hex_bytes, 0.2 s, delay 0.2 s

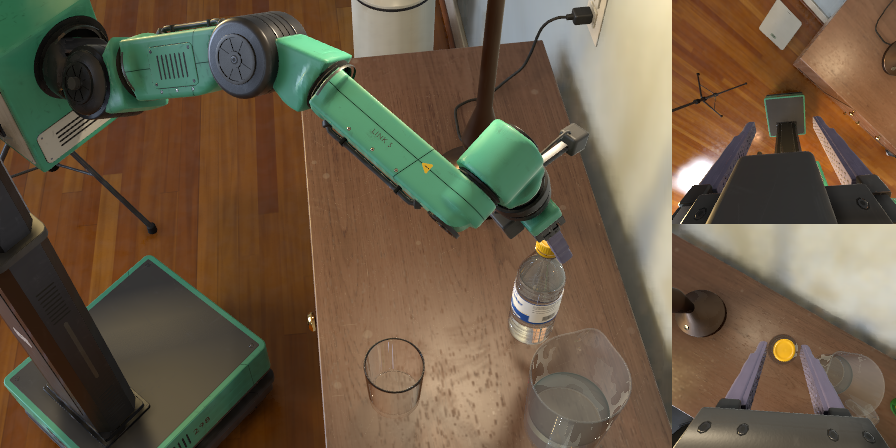R 214 878 627, 37 91 21, 49 0 -87, 45. L -268 677 1173, 0 100 0, 76 0 -65, 80. Camera 1098, -5 80 60, 100 6 0

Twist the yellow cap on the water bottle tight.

7F98098097E47F884EFFF800800800800800800000
